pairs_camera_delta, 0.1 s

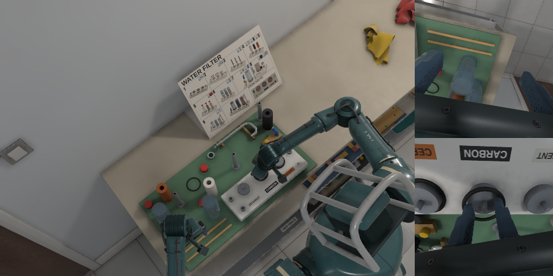R 207 132 1603, -2 36 93, -59 75 -30, 29. L -58 341 1336, 14 47 87, -78 59 -20, 110. Base. Camera 2393, -13 -46 -88

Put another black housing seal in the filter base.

R: position x=+0 y=+3 z=+5 rotation rx=+0.0 ry=-0.1 rz=+0.0 grip=+2 | L: position x=+0 y=+0 z=+0 | base forward=+0 left=+0 turn_left=+0.0
